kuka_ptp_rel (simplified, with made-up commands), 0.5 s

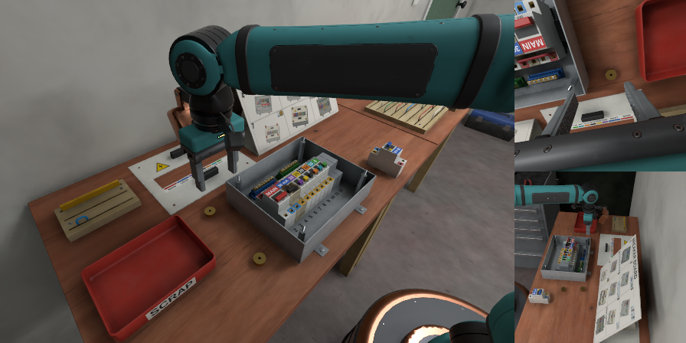R joints -4 6 91 0 82 25, 721 52 108, 0 1 -100, 35 94 1, 70. Base. Camera 488 373 460, 31 -69 -66, -90 -43 3

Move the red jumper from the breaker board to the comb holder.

PTP_REL {A1 4.95, A2 -6.70, A3 8.42, A4 0.01, A5 -1.64, A6 -4.95}
